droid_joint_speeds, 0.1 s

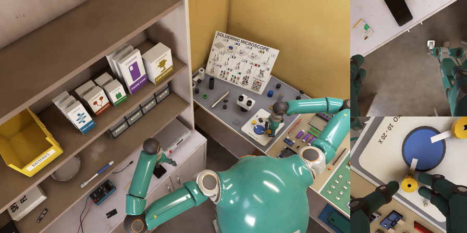R joints 96 83 -78 134 -88 78 -94, 366 -227 46, 0 1 -100, 97 -23 -1, 28, tips 0 -23 145, 12 22 147, -12 22 147. L joints 125 138 -80 138 -63 104 -62, 223 421 205, 0 0 -100, 0 -100 0, 126, tips 0 75 145, 12 -74 147, -12 -74 147. Torso joints 429. Base. Camera -253 332 1350, 55 -3 -84, -19 -98 -9

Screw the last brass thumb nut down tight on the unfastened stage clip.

[-0.11, 0.01, 0.12, 0.00, 0.01, 0.05, -2.18, 0.77, 0.000, 0.000, 0.000, 0.000, 0.000, 0.000, 0.000, 0.000, 0.000, 0.00, 0.00, 0.01, 0.01, 0.01, 0.01, 0.01, 0.00, 0.000, 0.000, 0.000, 0.000, 0.000, 0.000, 0.000, 0.000, 0.000, -0.001, 0.000, 0.000, 0.00]
